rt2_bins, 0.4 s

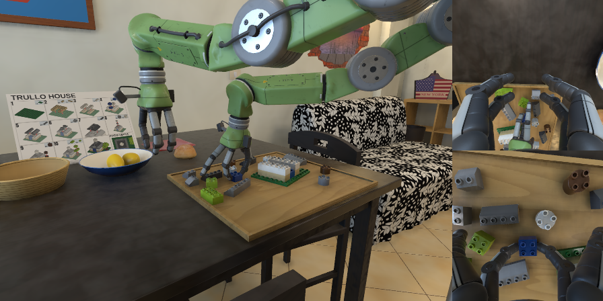R 488 102 30, 19 3 -98, 13 -99 0, 126, tips 18 -98 132, 18 104 128, -18 22 147, -18 -22 147. L 481 332 151, 0 0 -100, 100 1 0, 45, tips 18 30 147, 18 -30 147, -18 -31 146, -18 30 147. Base. Camera -137 540 303, 80 -54 -26, -56 -83 -1

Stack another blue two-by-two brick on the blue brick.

0 126 125 147 128 129 121 0 128 128 128 128 128 128 128 128 128 128 128 128 128 128 128 128 128 128 164 128 128 128 128 128 128 128 128 128 128 128 128 128 128 128
